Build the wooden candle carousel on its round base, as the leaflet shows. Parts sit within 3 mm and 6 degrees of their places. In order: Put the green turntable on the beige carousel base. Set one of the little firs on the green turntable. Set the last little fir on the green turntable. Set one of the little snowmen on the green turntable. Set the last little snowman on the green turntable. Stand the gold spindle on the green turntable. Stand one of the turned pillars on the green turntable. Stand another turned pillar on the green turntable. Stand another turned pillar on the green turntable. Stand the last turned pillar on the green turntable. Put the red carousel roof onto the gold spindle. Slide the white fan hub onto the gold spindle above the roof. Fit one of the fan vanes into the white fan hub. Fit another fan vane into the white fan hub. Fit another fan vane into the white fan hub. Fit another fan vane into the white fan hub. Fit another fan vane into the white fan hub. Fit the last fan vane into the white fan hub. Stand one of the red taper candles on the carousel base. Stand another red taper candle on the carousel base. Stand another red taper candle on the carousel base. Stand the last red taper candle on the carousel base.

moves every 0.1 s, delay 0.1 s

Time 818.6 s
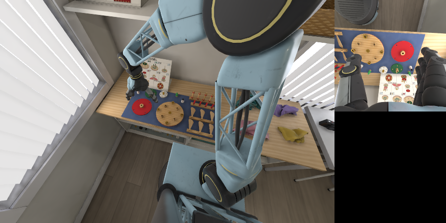C559 R459645365500600500403500526152t500408676i530590678m500590678r470590678e531512301

hold
B495500500
B482500500
B466500500
B456500500
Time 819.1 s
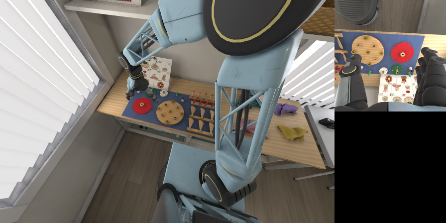C559 R459645365500600500403500526152t500408676i530590678m500590678r470590678e531512301

B456500500
B464500500
B478500500
hold
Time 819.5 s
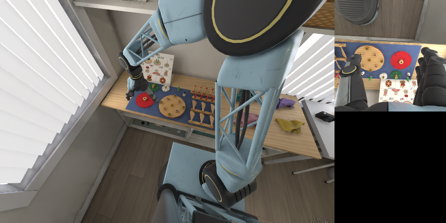C559 R459645366500600501403500526152t500408676i530590678m500590678r470590678e531512302

hold
hold
hold
hold
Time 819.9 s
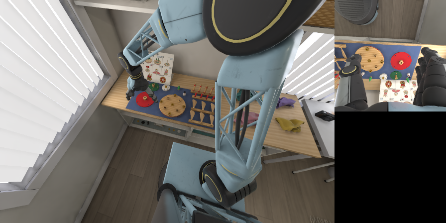C559 R459645365500600500403500526152t500408676i530590678m500590678r470590678e531512301

hold
hold
Ri500506497r500506497
Ri500517492r500517492
Ri500522488r500522488
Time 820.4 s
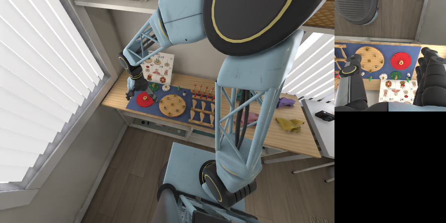C559 R459645365500600500403500526152t500408676i530593677m500590678r470593677e531512301

Ri500522487r500522487
Ri500517488r500517488
Ri500512490r500512490
hold
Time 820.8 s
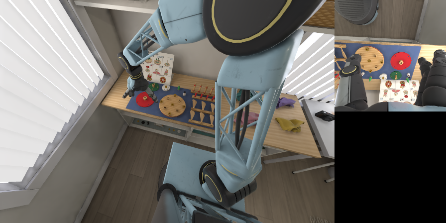C559 R459645365500600500403500526152t500407676i530620661m500590678r470620661e531512301

Ri500505496r500505496
R500500501t500502500m500499500
R501499506t500505500m500495500
R501500512500501500500t500508500m500492500
R502506521500502501500t500510500m500490500
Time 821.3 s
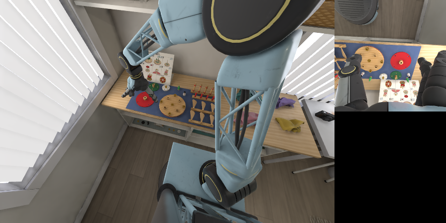C559 R459645367500600500404500526152t500411676i530623659m500586679r470623659e530512303

R502513529500503501500t500510499m500490499
R502516532500503501500t500509499m500490499
R502517532501503501500t500507500m500490500
R502517531t500506500m500490500
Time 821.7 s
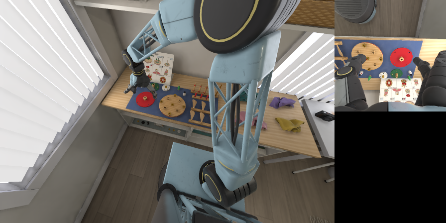C559 R460651379499600500405499530126t500423676i530623659m500573678r470623659e528518312

R502517531501502500500t500507500m500489500
R502517531500503501500t500507500m500489500
R503517531500503501500t500508500m500489500
R503517531501503501500t500508500m500489500
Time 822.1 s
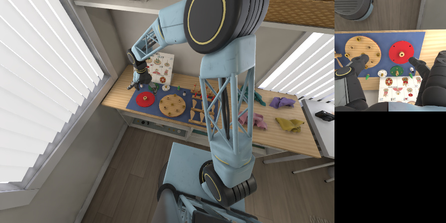C559 R461658393498600500406498534106t500430676i530623659m500560678r470623659e526526323

R502517531501503501500t500509500m500489500
R502517530501503501500t500509499m500489500
R503516531t500509499m500489500
R502516531501502500500t500509500m500495500
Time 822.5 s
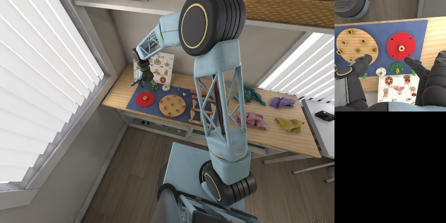C559 R461666406497600500407497538083t500440676i530623659m500546678r470623659e524534333

R502516531501503500500t500509500m500495500
R502517531501503501500t500510500
R503517532501503501500t500511500m500497500
R503516532501503501500t500502500m500497500
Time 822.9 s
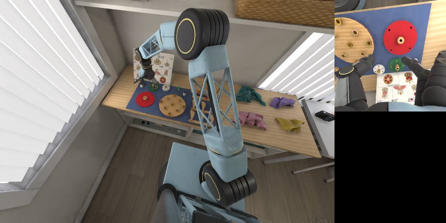C559 R462673420497600501409497542066t500451676i530623659m500540678r470623659e523544342

R502516531501502501500t500508499i500499500m500485497r500499500
R502516531501502501500t500502500i500502498m500499500r500502498
R502516532501502501500t500505500
R502516531501503501500i500503497m500507501r500503497
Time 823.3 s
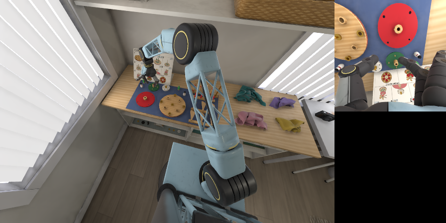C559 R463680434496600501411496545054t500456676i530620661m500534677r470620661e521556350

R503517531i500505496r500505496
R503518530501502500500
R502521529501502500500
R501523527501502501500
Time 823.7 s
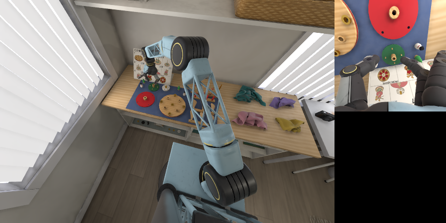C559 R464687447496600501412496548057t500459676i530623659m500539678r470623659e520570358

R502525523501502501500
R502528518
R501528511
R500522505
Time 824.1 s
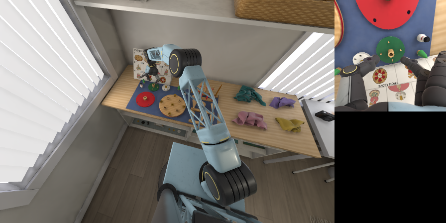C559 R464699456495600502413495550057t500459676i530623658m500539678r470623658e518584363

R500513501501501500500
R500506500
hold
hold
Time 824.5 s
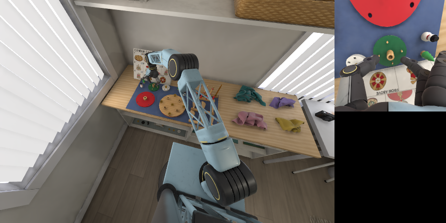C559 R464704457495600502414495550057t500459676i530623658m500539678r470623658e518586364

hold
hold
hold
R500507501t500503500i500501499m500497500r500501499
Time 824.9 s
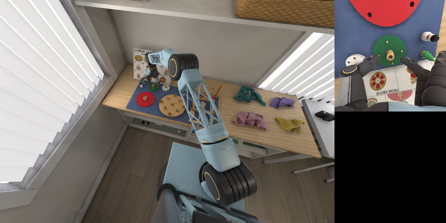C559 R464704457495600503414495550057t500459676i530623658m500539678r470623658e518586364

R499514502501500501500t500505500m500495500
R499516501
R500511500t500505500m500495500
R501506500t500505500i500502498m500495500r500502498
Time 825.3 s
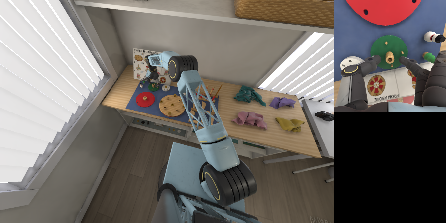C559 R464710458494600503414494550047t500463676i530623659m500534678r470623659e518590365

Rt500505500m500495500
R500500500t500505500m500495500
Rt500505500m500496500
Rt500505500m500496500
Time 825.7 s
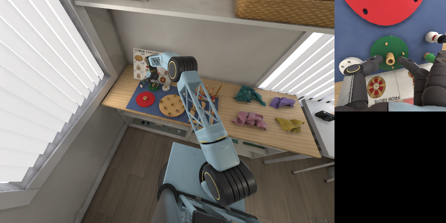C559 R464711458494600503414493550035t500469676i530622660m500528678r470622660e518590365

Rt500505500m500496500
Rt500505500m500496500
Rt500505500m500496500
Rt500504500m500496500
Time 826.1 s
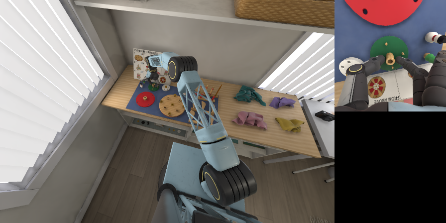C559 R464711458494600503414493550025t500475676i530622660m500523678r470622660e518590365

Rt500504500m500496500
Rt500499500m500496500
Rt500502499m500496499
Rt500508498i500499500m500489496r500499500
Rt500514495i500496504m500482492r500496504
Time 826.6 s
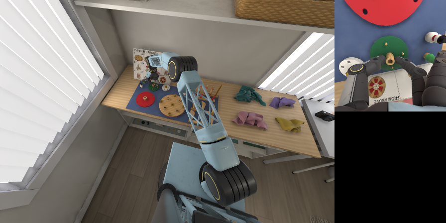C559 R464711458494600503414493550020t500477676i530621660m500520678r470621660e518590365

Rt500514495i500493506m500480492r500493506
R501498499t500514495i500493505m500479492r500493505
R502493498i500493505r500493505
R505488495i500493505m500480492r500493505
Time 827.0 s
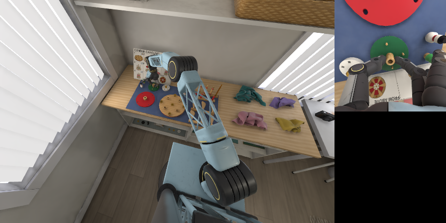C559 R464710457494600504414493550018t500478675i530612667m500519677r470612667e518589364

R513485484i500493504r500493504
R522483472
R530481463
R534482458i500494503r500494503
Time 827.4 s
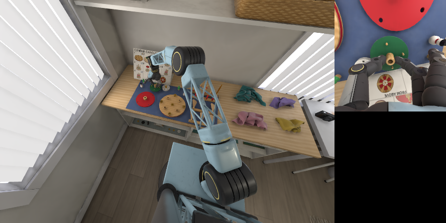C559 R473703447494600504414493550018t500478675i530605672m500519677r470605672e524571360

R537484454
R538485452i500494503r500494503
R539487450i500495502r500495502
R540490450
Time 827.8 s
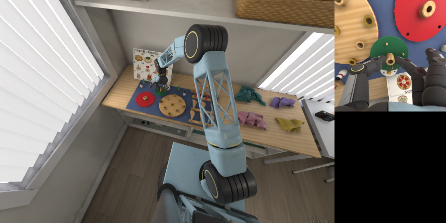C559 R489697427494600505414493550018t500478675i530598675m500519677r470598675e535550350

R540493450i500496501r500496501
R540496450
R536500454
R530504461
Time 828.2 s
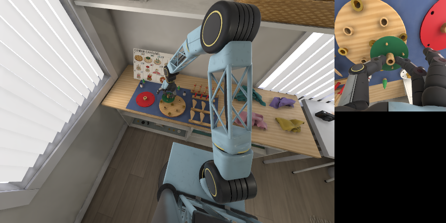C559 R506695406494600505414492550018t500478675i530594676m500519677r470594676e544536340

R521508474
R511510486
R504509495
R501506499
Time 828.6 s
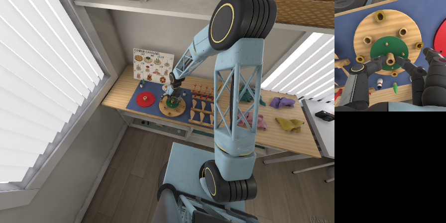C559 R512699398494600504414493550018t500478675i530594676m500519677r470594676e546534338

hold
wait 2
R500500500
R500501500500499500500
R500503500
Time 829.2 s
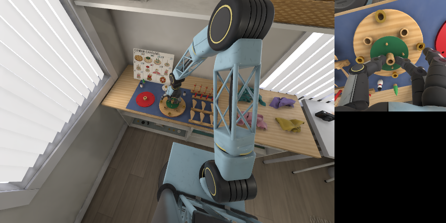C559 R512700398494600503414493550018t500478675i530594676m500519677r470594676e546535339

R500504500
R500505500
R500505500
R500505500
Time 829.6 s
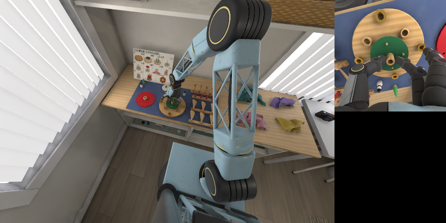C559 R512702398494600503413493550018t500478675i530594676m500519677r470594676e546536340

R500505500
R500505500
R500505500
R500504500
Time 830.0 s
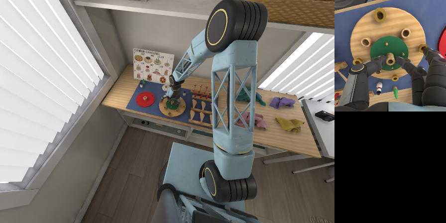C559 R512704398494600503413494550018t500478675i530594676m500519677r470594676e545538342

hold
R500500500
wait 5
R500499499t500510497m500485495
Rt500503499m500496499
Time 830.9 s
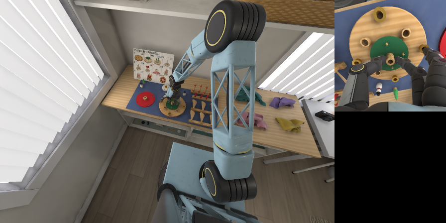C559 R512705398494600503413493550018t500478675i530594676m500519677r470594676e545538342

R500499500t500499500m500501500
hold
Rt500499500
R500499500t500499500m500500499
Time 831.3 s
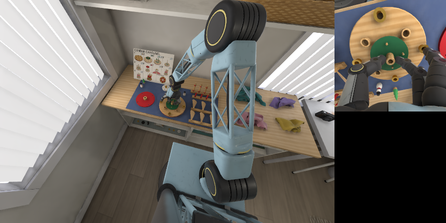C559 R512704398494600503413493550022t500476676i530594676m500521678r470594676e545538341

R500496500t500497500i500504498m500503500r500504498
R501492500t500492500i500513494m500508500r500513494
R502487502500499500500t500489500i500520489m500511500r500520489
R503484507500498500500t500489500i500516490m500511500r500516490
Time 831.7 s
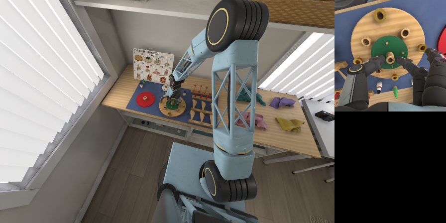C559 R512701399494600503413493549035t500470676i530606670m500528678r470606670e546536340

R506488519500495500500i500514490r500514490
R511494532500491500500i500510493r500510493
R516498546499487500500i500507495r500507495
R519497555500484500500i500505496r500505496
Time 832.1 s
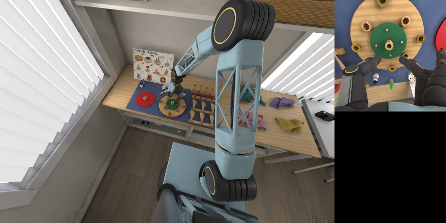C559 R516697412494600502407494537049t500463676i530621660m500535678r470621660e553540344

R521497559500483500500i500503497r500503497
R521497559500483500500i500503498r500503498
R520498556501484500500
R518498552501485499500
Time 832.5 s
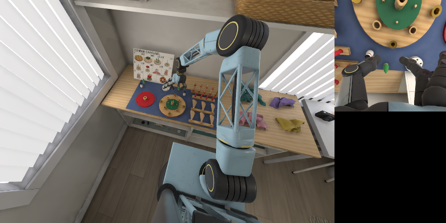C559 R525696437494600500401494513049t500463676i530625657m500535678r470625657e563553354

R514500541501489499500
R509503529501492500500
R505506515
R502507505501499500500
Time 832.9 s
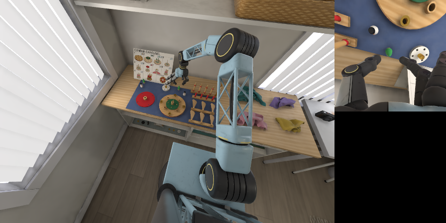C559 R530697450495600500400495500049t500463676i530625657m500535678r470625657e566563360

R500506500
hold
hold
hold
R499512499t500502500m500499500
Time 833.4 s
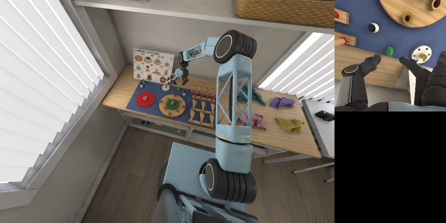C559 R530699450495600500400495500049t500463676i530625657m500535678r470625657e566564361

R499523499t500505500m500495500
R500525500
R500518500t500505500m500496500
R500509500t500505500m500496500
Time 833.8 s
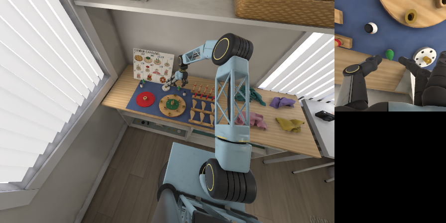C559 R530707450495600500400495500041t500467676i530625657m500531678r470625657e565569363

Rt500505500m500496500
Rt500505500m500496500
Rt500505500m500496500
Rt500505500m500496500
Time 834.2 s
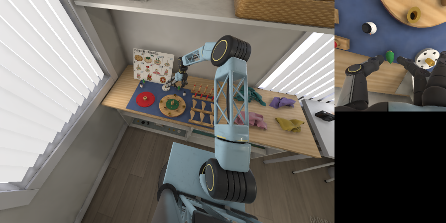C559 R530709450495600500400495500031t500472676i530625657m500527678r470625657e565570364

Rt500505500m500496500
Rt500505500m500496500
Rt500505500m500496500
Rt500505500m500496500
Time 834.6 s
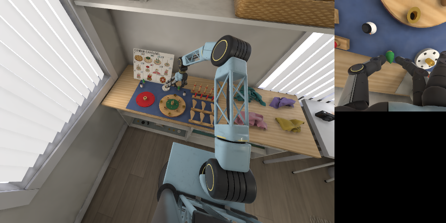C559 R530709450495600500400495500021t500478676i530625657m500522678r470625657e565570364

Rt500505500m500496500
Rt500499500m500500501
Rt500503499i500499501m500494498r500499501
Rt500507497i500495504m500487495r500495504
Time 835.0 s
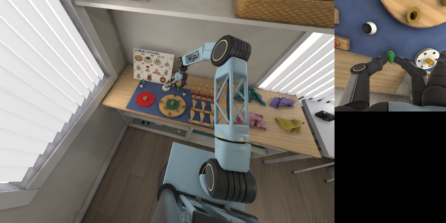C559 R530709450495600500400495500017t500480676i530625657m500521679r470625657e565570364

R500499499t500511496i500492507m500483493r500492507
R500495498500499500500i500493506r500493506
R500489494500498500500t500512496i500492506m500484494r500492506
R501485483500493500500i500491506r500491506
